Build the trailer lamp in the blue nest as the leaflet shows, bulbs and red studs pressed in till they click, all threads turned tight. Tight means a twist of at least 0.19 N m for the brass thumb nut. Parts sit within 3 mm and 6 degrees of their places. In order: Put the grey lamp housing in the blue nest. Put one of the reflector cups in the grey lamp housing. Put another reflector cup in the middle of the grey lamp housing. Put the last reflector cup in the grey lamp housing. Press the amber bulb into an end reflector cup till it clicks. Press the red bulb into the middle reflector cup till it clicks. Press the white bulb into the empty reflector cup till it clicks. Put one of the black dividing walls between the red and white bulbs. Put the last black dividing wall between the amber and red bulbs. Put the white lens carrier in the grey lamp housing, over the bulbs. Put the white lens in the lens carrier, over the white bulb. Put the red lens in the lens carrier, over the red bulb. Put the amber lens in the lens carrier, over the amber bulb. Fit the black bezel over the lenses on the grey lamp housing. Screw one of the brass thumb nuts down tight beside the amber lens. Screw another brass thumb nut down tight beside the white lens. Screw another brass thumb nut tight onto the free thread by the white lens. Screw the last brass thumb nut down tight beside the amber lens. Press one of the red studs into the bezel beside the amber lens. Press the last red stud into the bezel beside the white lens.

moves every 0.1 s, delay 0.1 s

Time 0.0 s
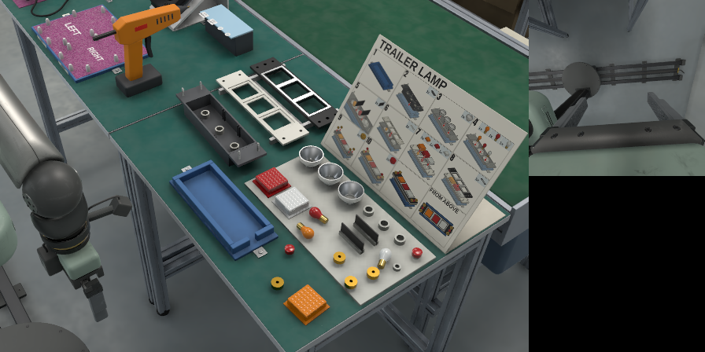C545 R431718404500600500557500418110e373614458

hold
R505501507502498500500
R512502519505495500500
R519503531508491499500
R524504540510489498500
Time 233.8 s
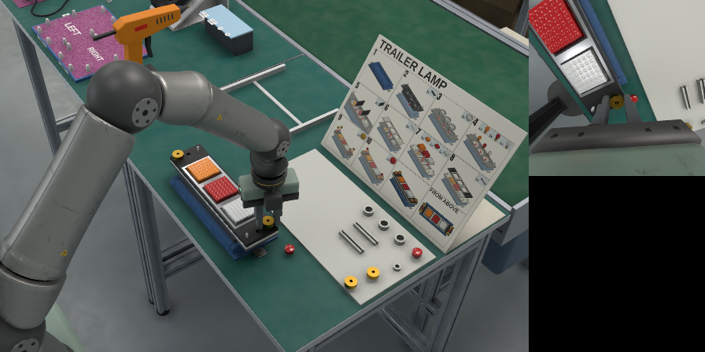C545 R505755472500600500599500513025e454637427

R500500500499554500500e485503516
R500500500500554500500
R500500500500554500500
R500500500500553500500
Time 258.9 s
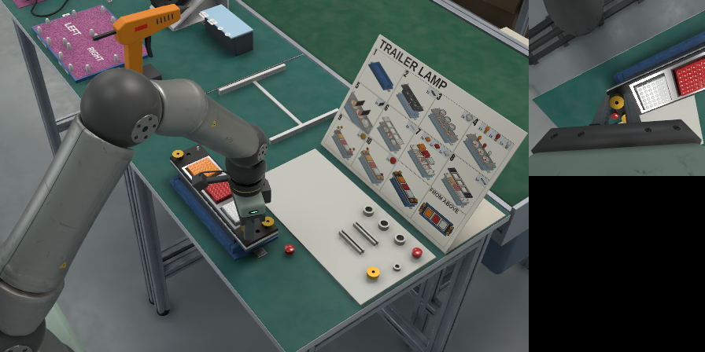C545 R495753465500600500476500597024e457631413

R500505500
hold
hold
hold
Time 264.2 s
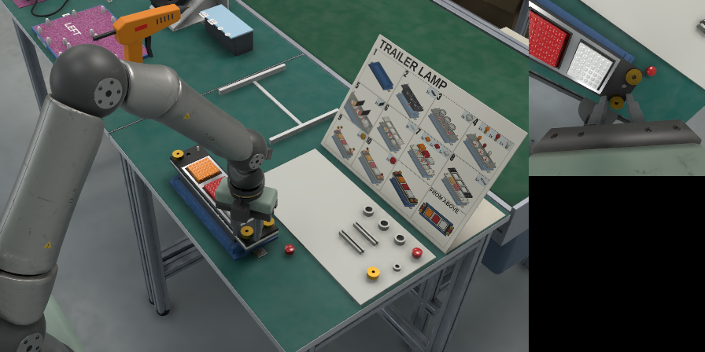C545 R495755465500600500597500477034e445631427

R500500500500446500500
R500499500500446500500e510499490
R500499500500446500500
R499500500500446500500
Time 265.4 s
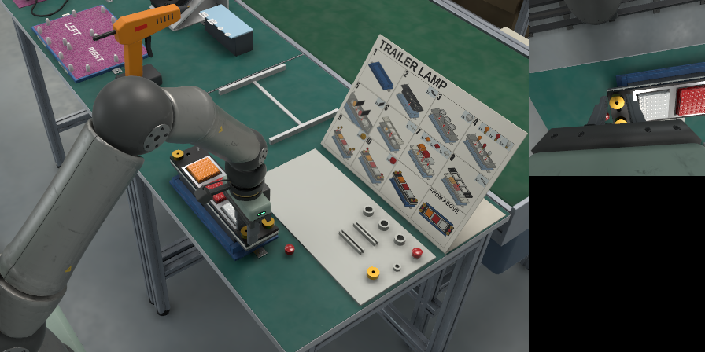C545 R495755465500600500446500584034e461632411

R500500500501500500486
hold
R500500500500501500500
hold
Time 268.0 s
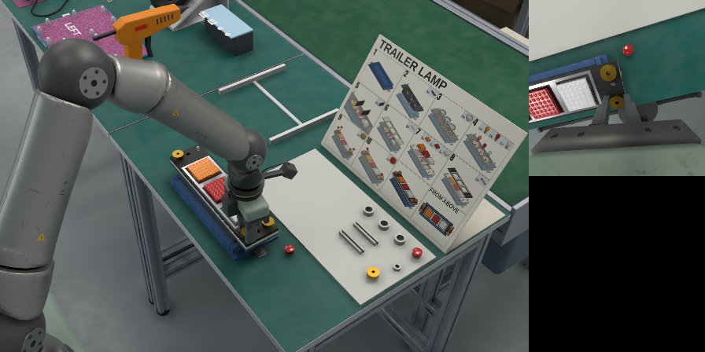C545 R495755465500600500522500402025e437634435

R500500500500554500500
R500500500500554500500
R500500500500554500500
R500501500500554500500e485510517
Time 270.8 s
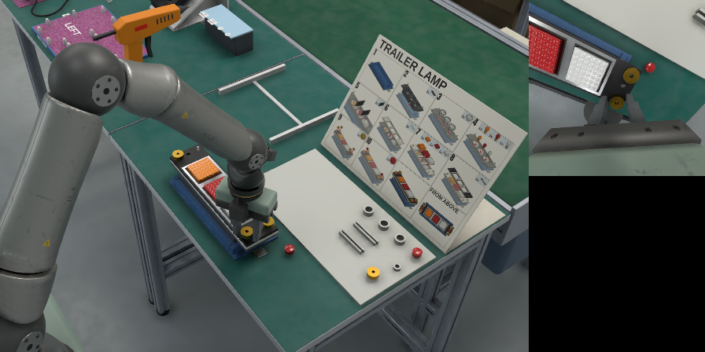C545 R495755465500600500595500467033e443632429

R500500500500446500500
R500500500500447500500
R500500500500447500500
R500500500500446500500e510500490
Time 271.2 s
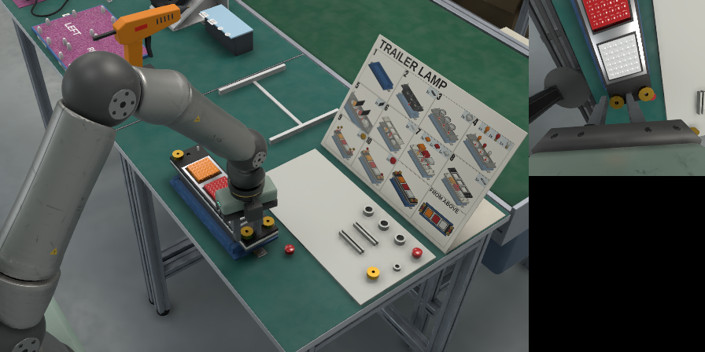C545 R495755465500600500582500557033e450631421

R500500500500446500500
R500500500500446500500
R500500499500446500500
R500500500500446500500
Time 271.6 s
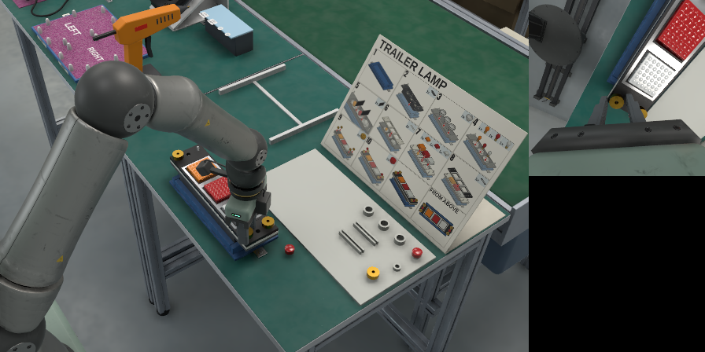C545 R495755465500600500522500597033e454631417

R500500500500447500500
R500500500500451500500
R500500500500469500500
hold
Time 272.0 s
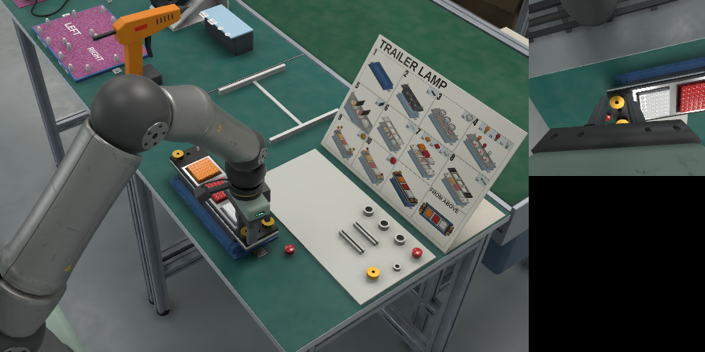C545 R495755465500600500449500586033e460632412

hold
R500500500501500500486
hold
hold
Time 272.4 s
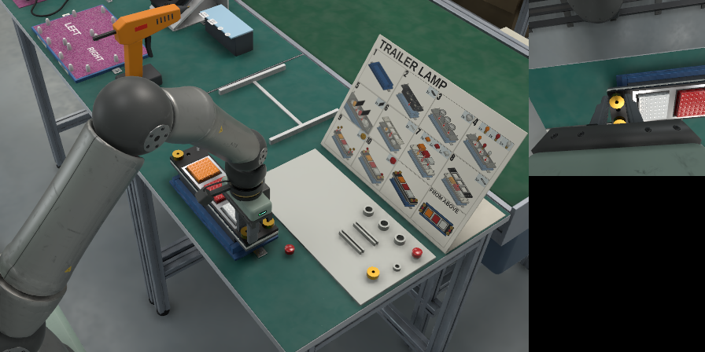C545 R495755465500600501446500584025e461632411

hold
hold
R500500500500501500494
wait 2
R500500500500523500500
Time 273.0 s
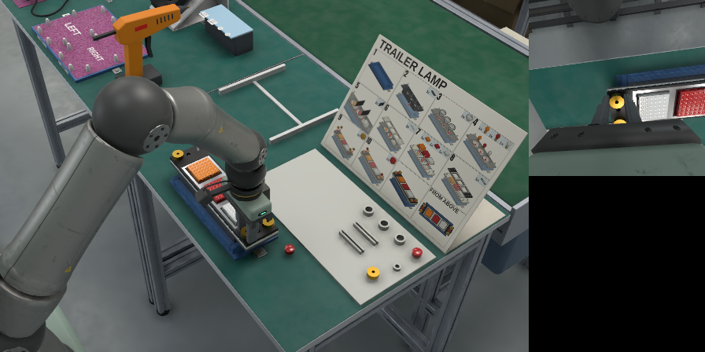C545 R495755465500600501446500584025e461632411

R500500500500546500500e487497513
R499500500500553501500
R499500500500554501500
R500500500500554500500
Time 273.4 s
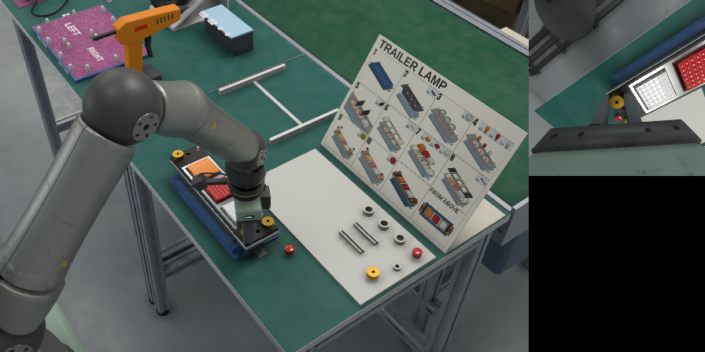C545 R495755465500600500510500600025e455631416

R500500500500554500500
R500500500500554500500
R500500501500554500500e485500515
R500500501500554500500
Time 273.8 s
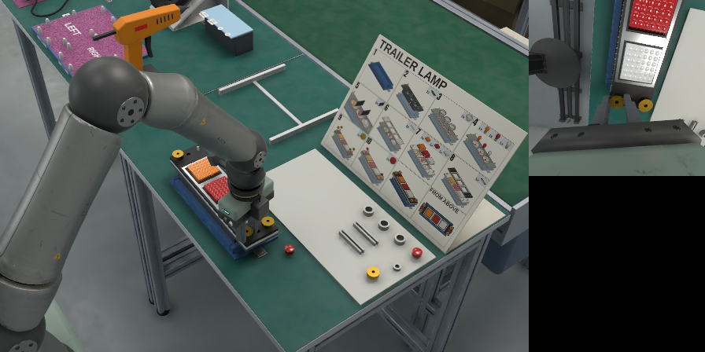C545 R495755465500600500581500559025e449631422

R500500501500553500500
R500500500500553500500
R500500500500554500500
R500500500500554500500
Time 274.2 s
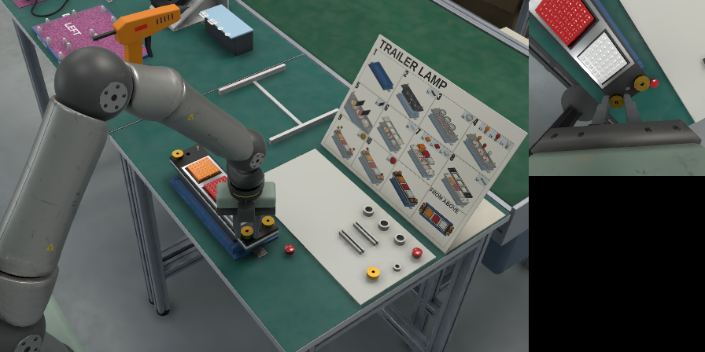C545 R495755465500600500600500491025e445631426

R500500500500554501500e486504515
R500500500500554501500
R500500500500554500500
R500500500500554500500
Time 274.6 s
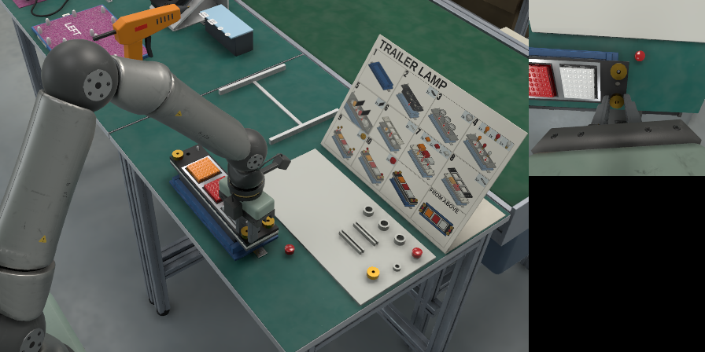C545 R495755465500600500551500414025e438633434

R500500500500554500500
R500501499500554500500
R500501499500554500500
R500501500500554500500e484510517
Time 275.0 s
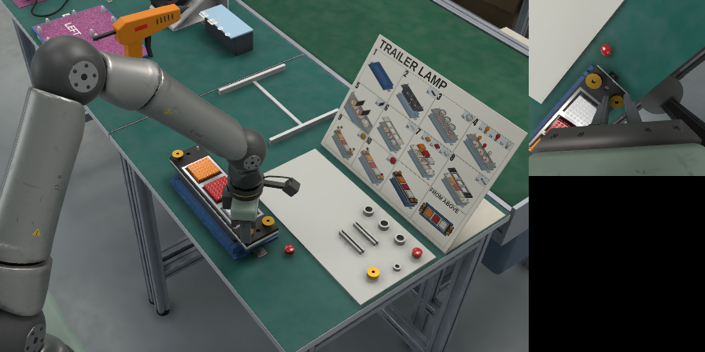C545 R495755465500600500470500405025e432636440

R500501500500554500500
R500501500500554500500
R500501500500553500500
R500501500500553500500
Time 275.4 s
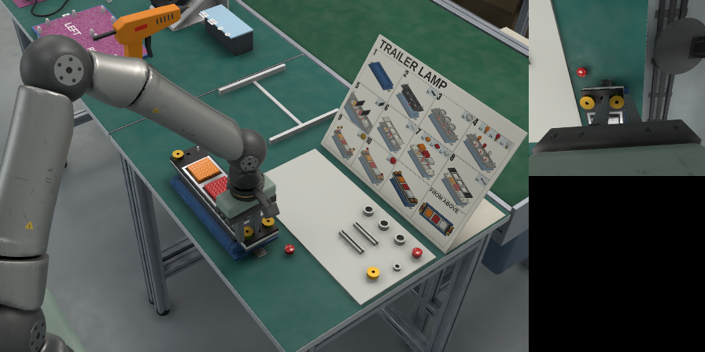C545 R495755465500600501414500449025e427639445

R500501500500550500510
R500500500500531500508
Re496505505
hold
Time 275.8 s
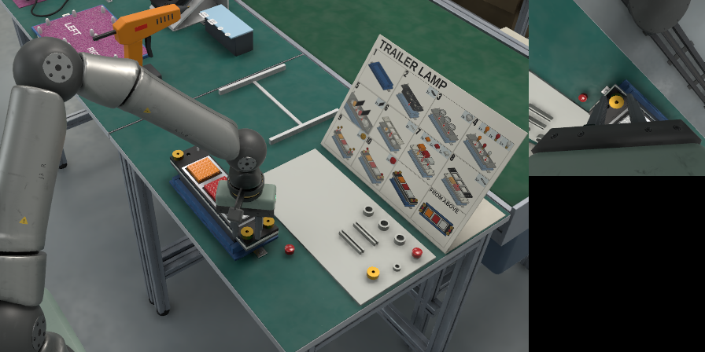C545 R495755465500600501401500516033e422644451

R500501500499496500500
R500500499499477500500
R500500499500456500500
R500500499500448500500
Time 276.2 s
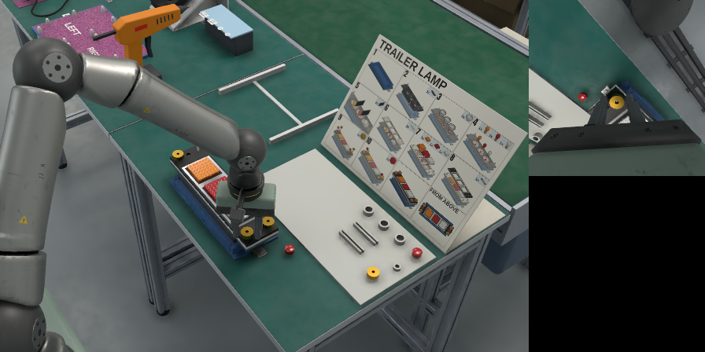C545 R495755465500600500400500500033e423643450

R500500500500446500500
R500500501500446500500
R500499500500446500500e513492487
R500499500500446500500
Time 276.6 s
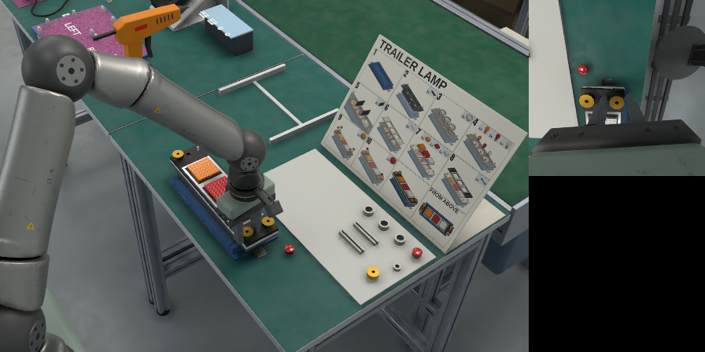C545 R495755465500600500440500420033e431637441

R500500500500446500500
R500500500500447500500
R500500500500447500500
R500500500500446500500
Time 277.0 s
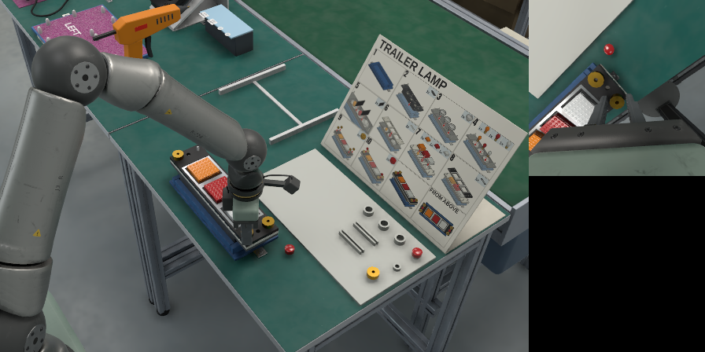C545 R495755465500600501509500400033e436634436

R500500500500446500500
R500500500499446500500e511497489
R500500500500446500500
R500499500500446500500
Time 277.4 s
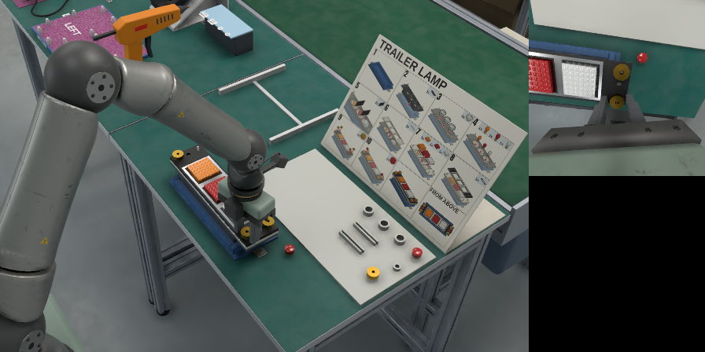C545 R495755465500600500580500440033e442632430

R500499499500446500500
R500500500500446500500
R500500500500447500500e511499490
R500500500500446500500
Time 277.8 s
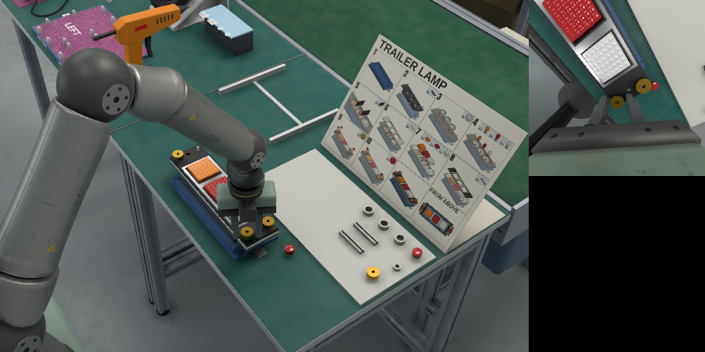C545 R495755465500600500596500529033e448631423

R500500500500446500500
R501500500500447500500
R500500500500446500500
R500500500500446500500
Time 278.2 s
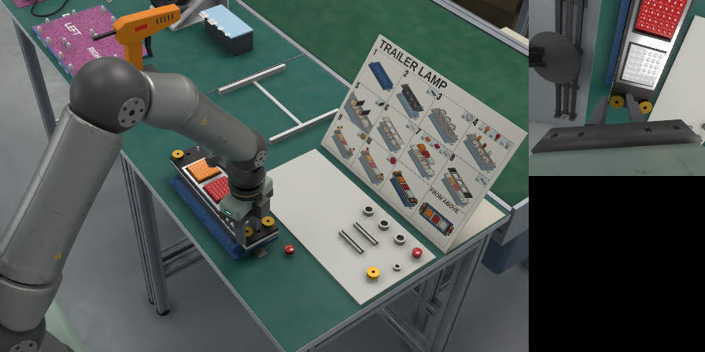C545 R495755465500600500552500586033e453631419

R500500500500446500500
R500500500500446500500e511502489
R500500500500450500500
R499500500501470500500
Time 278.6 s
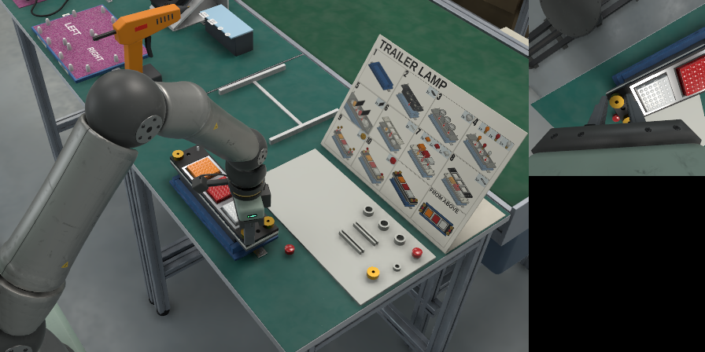C545 R495755465500600500470500596033e458632413

hold
R500500500500499500500
R500500500500500500486
R500500500
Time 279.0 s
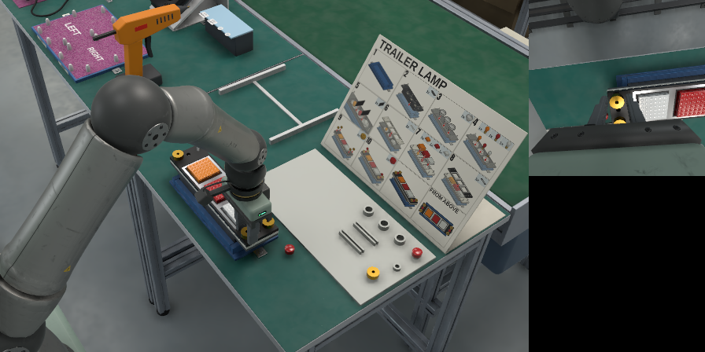C545 R495755465500600500446500584033e460632411

hold
hold
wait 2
R500500500500523500500
R500500500500546500500
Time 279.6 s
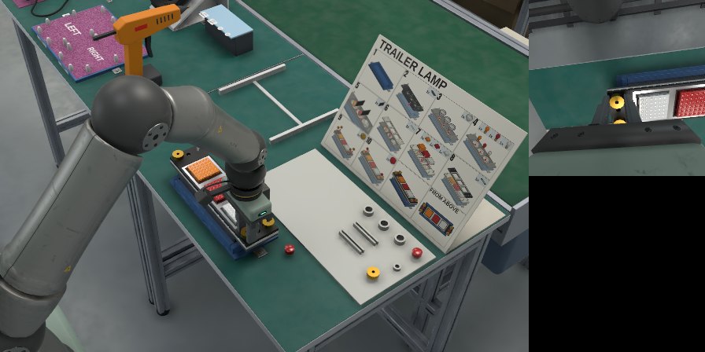C545 R495755465500600501451500587025e459632412

R500500500500553500500
R500500500500554500500
R500500500500554501500e486499515
R500500500500554501500
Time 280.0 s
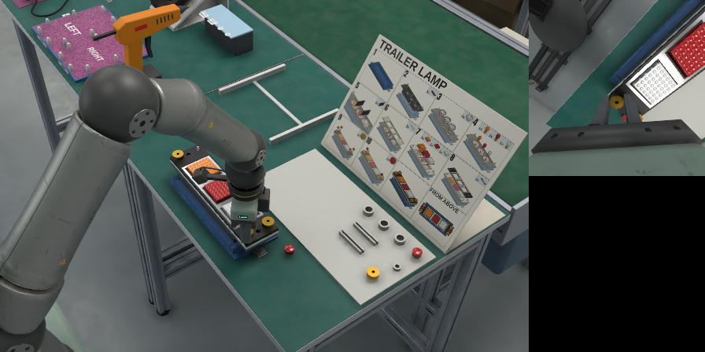C545 R495755465500600500530500595025e453631418

R500500500500554500500
R500500500500554500500
R500500500500554500500
R500500500499554500500
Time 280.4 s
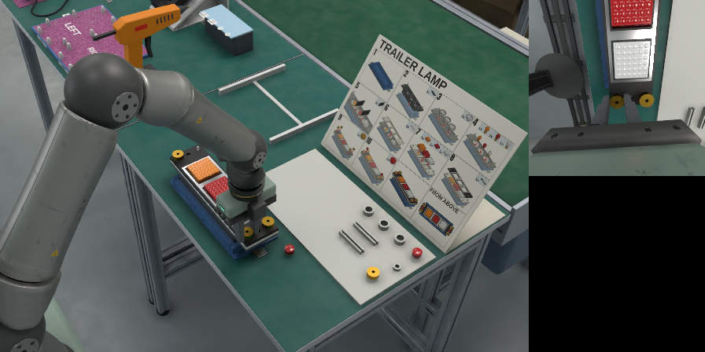C545 R495755465500600501586500551025e449631422

R500500500499554500500
R500500500500554500500
R500500500500554500500e486503514
R500500500500554500500
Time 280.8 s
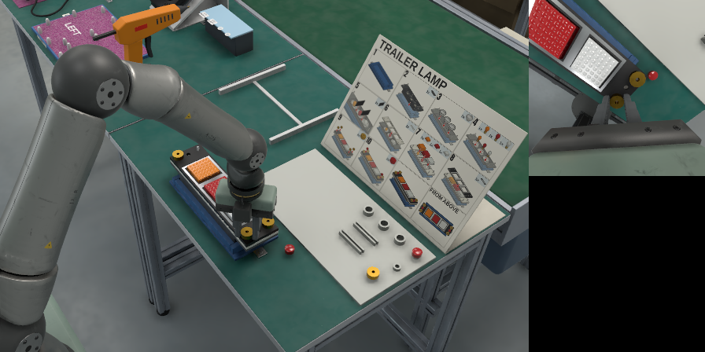C545 R495755465500600500592500460025e442632429

R500500500500554500500
R500500500500554500500
R500500500500553500500
R500500500500553500500e485507516
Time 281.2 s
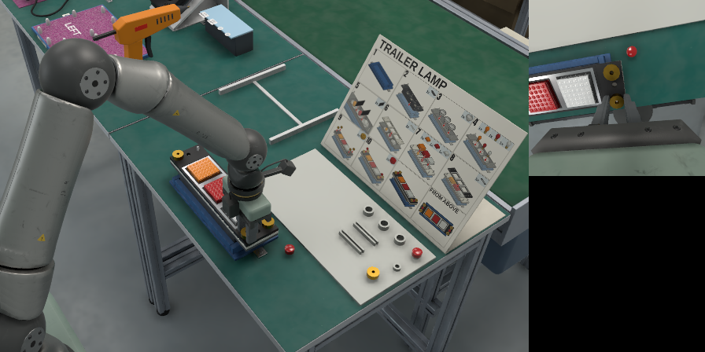C545 R495755465500600500532500405025e437634435

R500501500500554500500
R500501500500554500500
R500501500500554500500
R500501500500554500500
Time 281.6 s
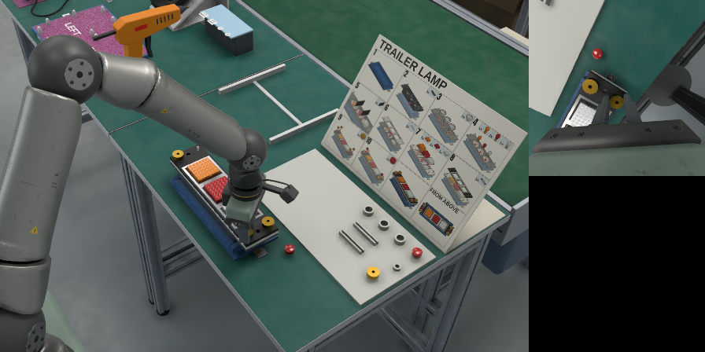C545 R495755465500600500451500413025e431637442

R500501500500554500500
R500501500500554500500e484513517
R500501500500554500500
R500501500500550500510
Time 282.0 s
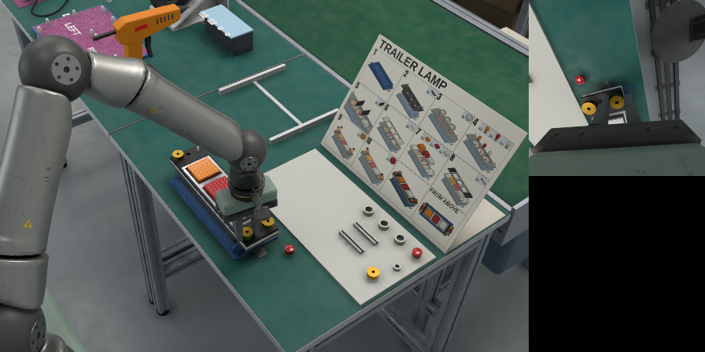C545 R495755465500600501405500468025e426641447

R500500500500530500508
R500500500499510500500
hold
R500501500500496500500
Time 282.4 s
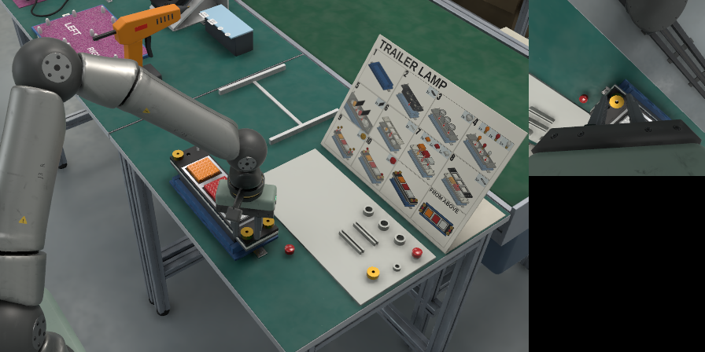C545 R495755465500600500401500516033e422644451

R500500500500478500500
R500500500500459500500
R500500500500451500500
R500500500500450500500e511490488
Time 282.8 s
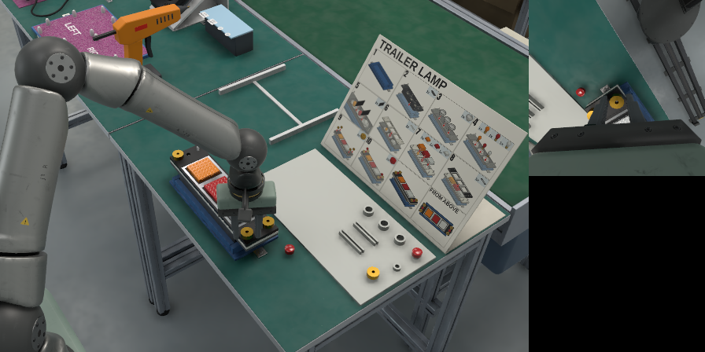C545 R495755465500600500401500483033e425642448

R500500500500450500500
R500500500500450500500
R501499500500451500500
R500499500500450500500
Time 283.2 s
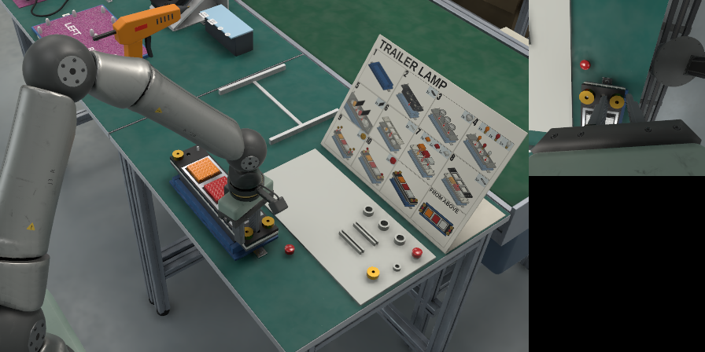C545 R495755465500600500442500419033e430637442

R500500500500450500500
R500500500500450500500
R500500500500450500500e511495489
R500500500500451500500
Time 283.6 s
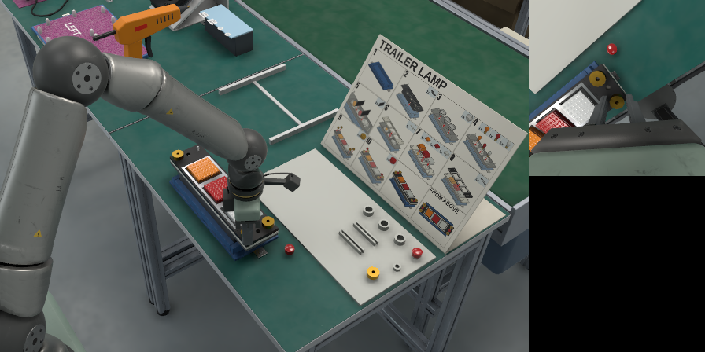C545 R495755465500600500525500403033e437633435

R500500500500451500500
R500500499500450500500
R500500500500450500500
R500499500500450500500
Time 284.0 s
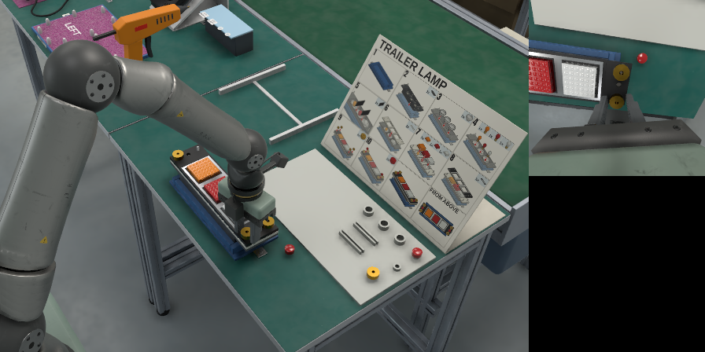C545 R495755465500600500585500448033e443632429

R500499500500450500500
R500500500500450500500e509499491
R500501500500450500500
R499500500500451500500
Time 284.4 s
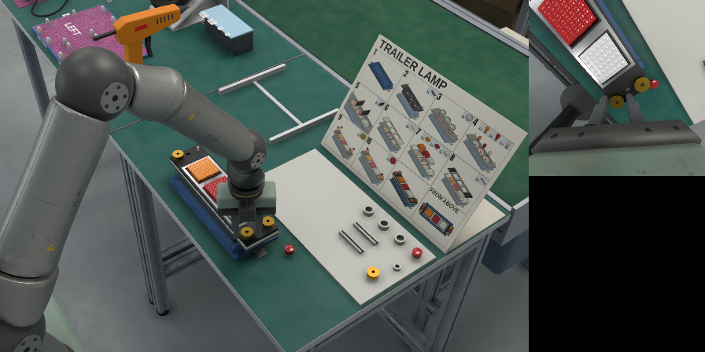C545 R495755465500600500597500523033e448631424

R500499499500451500500
R500500500500450500500
R500500500500450500500
R500500500500454500500
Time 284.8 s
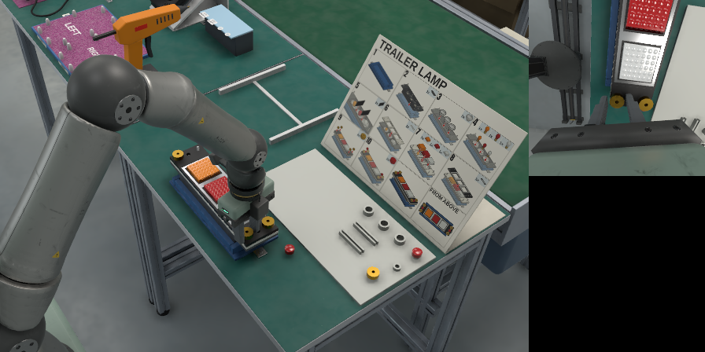C545 R495755465500600500562500579033e452631420

R500500500500472500500
R500500501500491500500
hold
R500500500500500500487
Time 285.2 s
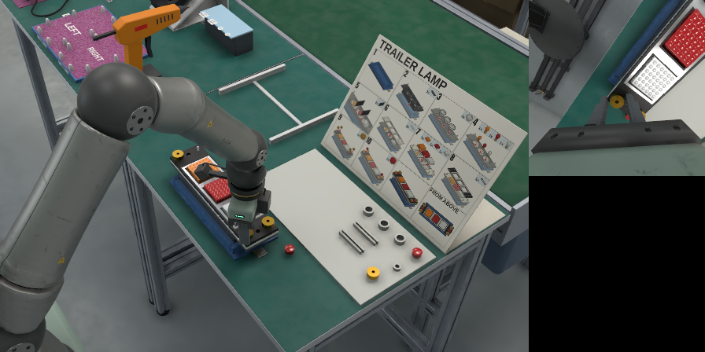C545 R495755465500600500522500598033e455631416

hold
hold
hold
hold
